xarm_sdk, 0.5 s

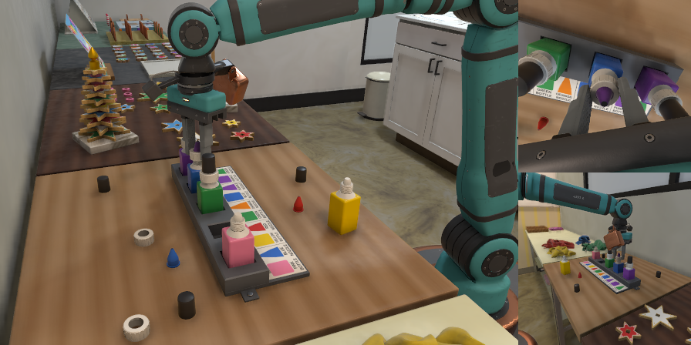R 734 32 112, 1 0 -100, 68 -73 0, 32. Base. Camera 717 821 454, -11 -89 -44, -99 12 2
arm.set_servo_cartesian([734.1, 31.5, 112.2, 179.8, -0.3, 43.2])
arm.set_gripper_position(246)
base.move(0.0, 0.0, 0.0)

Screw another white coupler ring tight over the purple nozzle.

arm.set_servo_cartesian([734.3, 31.5, 110.6, 179.9, -0.1, 33.1])
arm.set_gripper_position(362)
base.move(-0.1, 0.0, 0.0)
